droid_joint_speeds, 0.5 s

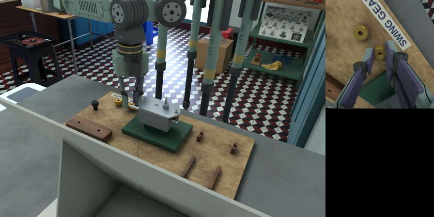R joints 36 95 -81 127 -80 94 -153, 560 178 42, 0 -1 -100, -91 42 0, 19. Torso joints 618. Camera 967 666 437, -62 -56 -55, -69 72 5

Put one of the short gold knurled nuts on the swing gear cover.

[-0.03, 0.05, 0.09, -0.04, 0.09, 0.05, -0.02, 1.00, 0.000]
